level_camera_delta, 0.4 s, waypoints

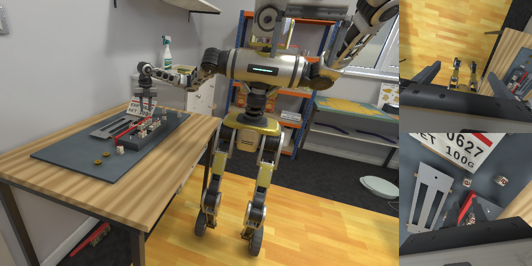R -250 395 1055, 0 100 0, 93 0 38, 30. L 230 27 495, 0 100 0, -95 0 31, 110. Base. Camera 491, 4 43 90, 100 -9 0

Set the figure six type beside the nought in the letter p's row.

R498514533500564499500 L500500500 B500500500
